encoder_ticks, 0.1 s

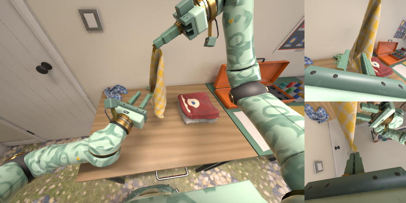R joints 77 23 -22 98 139 -118 -160, 485 -75 1240, 2 84 -53, -100 2 0, 2. L joints 49 30 -74 139 -4 -78 -93, 437 -14 1067, 85 -53 -3, -53 -85 -1, 31. Torso joints 315. Base. Head -8 48. Camera 153 -11 1349, 66 -9 -74, -14 -99 0
2923,2315,1793,3158,3632,700,224,2,2604,2385,1203,3625,2007,1161,986,31,315,0,0,2048,1958,2593

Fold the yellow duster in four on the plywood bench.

2923,2315,1793,3157,3633,700,224,0,2614,2375,1206,3602,2011,1174,986,31,315,0,0,2048,1957,2594
